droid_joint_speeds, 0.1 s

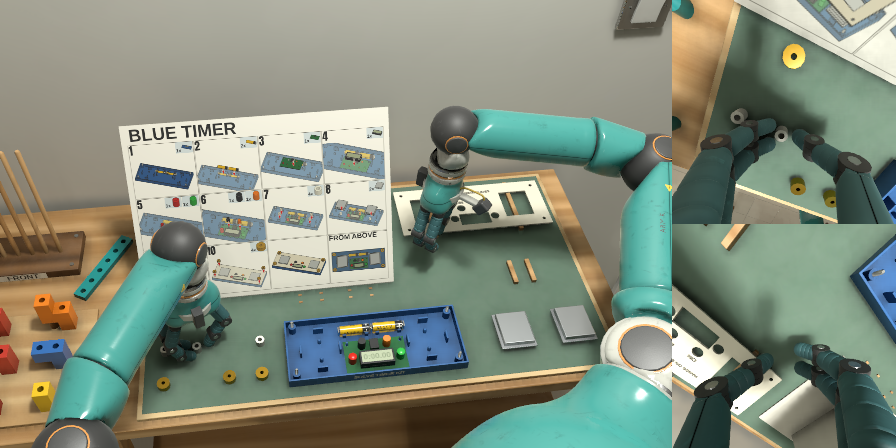R joints 110 83 -66 107 102 -94 -58, 501 -266 66, 1 2 -100, -34 94 1, 22, tips 0 -20 146, 12 19 146, -12 19 147. L joints 117 59 -76 89 -84 92 -43, 573 162 26, 1 3 -100, -14 -99 -3, 17, tips 0 17 145, 12 -17 147, -12 -17 147. Torso joints 352. Base. Camera -39 354 985, 53 -40 -74, -60 -80 1

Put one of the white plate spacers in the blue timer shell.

[-0.09, 0.13, 0.00, -0.26, -0.16, 0.08, 1.49, 0.83, 0.000, 0.000, 0.000, 0.000, 0.000, 0.000, 0.000, 0.000, 0.000, 0.00, 0.00, 0.00, -0.01, 0.00, 0.00, 0.00, 0.86, 0.000, 0.000, 0.000, 0.000, 0.000, 0.000, 0.000, 0.000, 0.000, 0.000, 0.000, 0.000, 0.00]
